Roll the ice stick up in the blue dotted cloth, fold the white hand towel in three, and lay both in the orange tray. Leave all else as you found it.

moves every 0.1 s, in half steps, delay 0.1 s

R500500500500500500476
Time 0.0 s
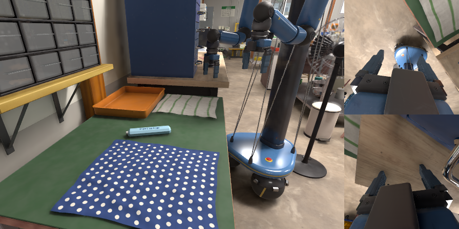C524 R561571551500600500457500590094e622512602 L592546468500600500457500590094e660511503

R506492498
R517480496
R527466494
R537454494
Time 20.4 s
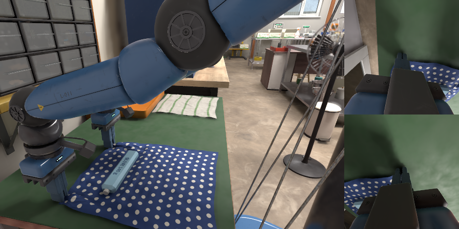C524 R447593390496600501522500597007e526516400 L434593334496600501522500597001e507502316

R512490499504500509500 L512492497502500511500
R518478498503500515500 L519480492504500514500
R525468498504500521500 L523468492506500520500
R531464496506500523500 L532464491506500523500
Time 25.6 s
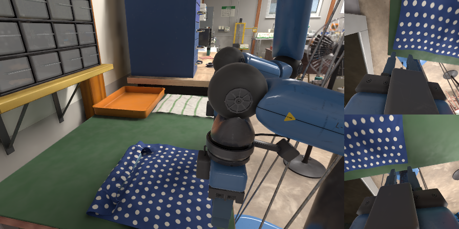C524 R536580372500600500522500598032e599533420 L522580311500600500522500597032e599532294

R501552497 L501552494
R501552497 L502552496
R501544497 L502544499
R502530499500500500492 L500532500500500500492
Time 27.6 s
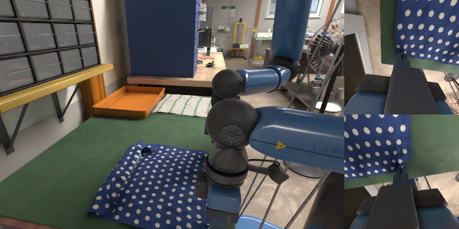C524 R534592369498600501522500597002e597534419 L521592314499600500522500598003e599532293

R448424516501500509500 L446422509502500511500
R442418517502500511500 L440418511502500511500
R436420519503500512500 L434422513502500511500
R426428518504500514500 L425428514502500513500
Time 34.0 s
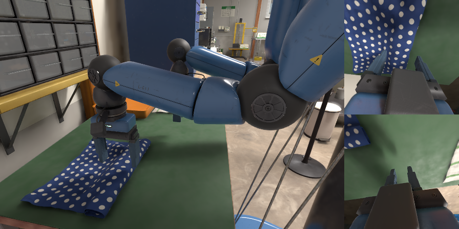C524 R506576408500600500522500597032e584536407 L466584355500600500598500478080e537525319

L504540509
L501538502
L500530500
L500518500
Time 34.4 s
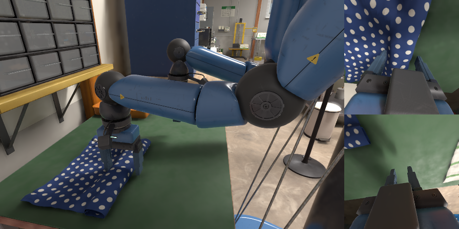C524 R506576408500600500522500597032e584536407 L467591356501600500598499478080e537525319

hold
hold
L500500500500500500460
L500500500500500500460
L500500500500500500460
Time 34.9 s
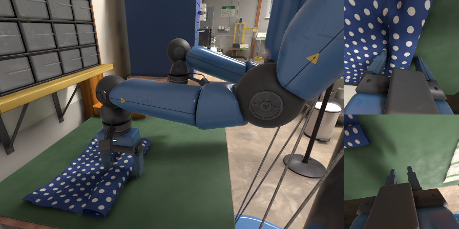C524 R506576408500600500522500597032e584536407 L467593356500600500598500478080e537525319

hold
L500500500500500500460
hold
hold
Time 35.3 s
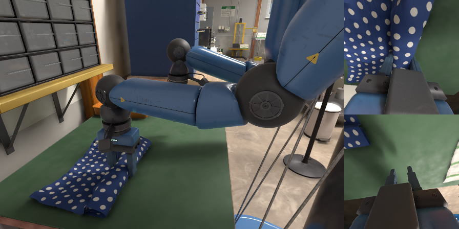C524 R506576408500600500522500597032e584536407 L466592356500600500598500478042e537525319

L502504499
hold
hold
hold
L503484498
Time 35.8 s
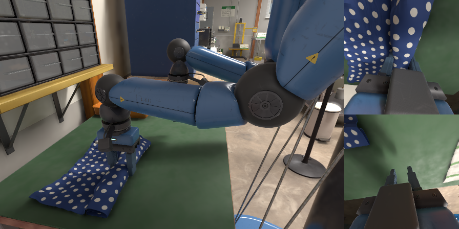C524 R506576408500600500522500597032e584536407 L466592356500600500598500478042e537525319

L508460497
L511434498502500503500
L518416495502500506500
L529410493502500511500
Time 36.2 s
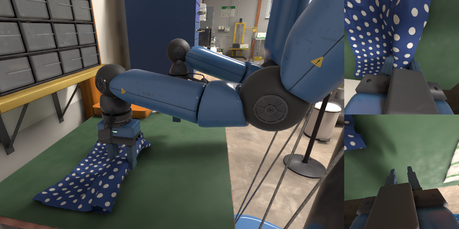C524 R506577408500600500522500597032e584536407 L468584356499600501598501478041e539526318

L540412492502500513500
L548414489504500517500
L554420488505500518500
L567436484504500517500
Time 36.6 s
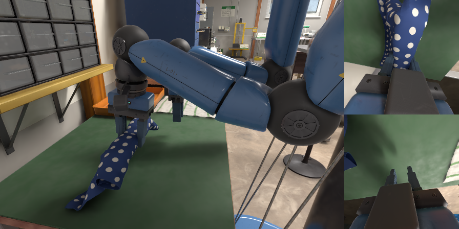C524 R506576408500600500522500597032e584536407 L476565354488599503597512478041e549531314

L577452482502500513500
L583472481502500511500
L582490482503500508500
L562514485
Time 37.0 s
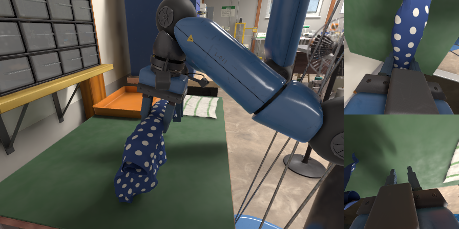C524 R506576408500600500522500597032e584536407 L492554350477597505595523478041e564535307

L530534492499500498500
L489550502497500492500
L457558512497500488500
L442558514497500485500
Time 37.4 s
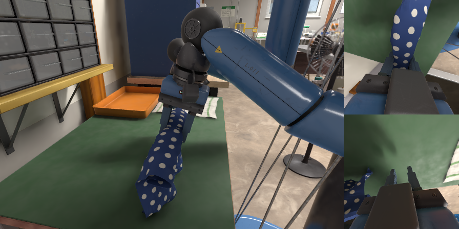C524 R506576407500600500522500597032e584536407 L499561348478597505595522478041e571536302

L442556514497500485500
L444556513497500488500
L446556512498500489500
L446554512498500489500
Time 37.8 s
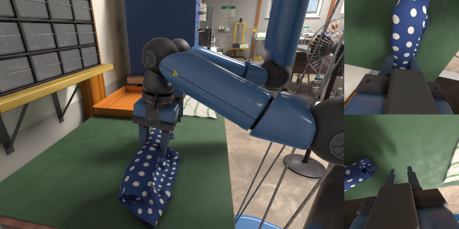C524 R505576408500600500522500597032e584536407 L487574351490599502597510478041e559534309

L446554512498500489500
L448548513498500489500
L455540511498500494500
L462530508
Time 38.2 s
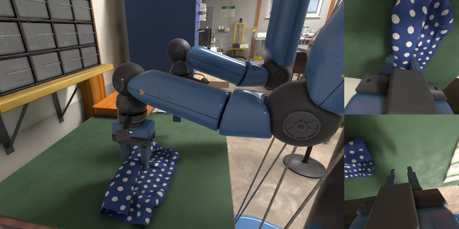C524 R506576408500600500522500597032e584536407 L475587354499600500597501478041e546529315

L471522507500500500500
L484510506
hold
hold
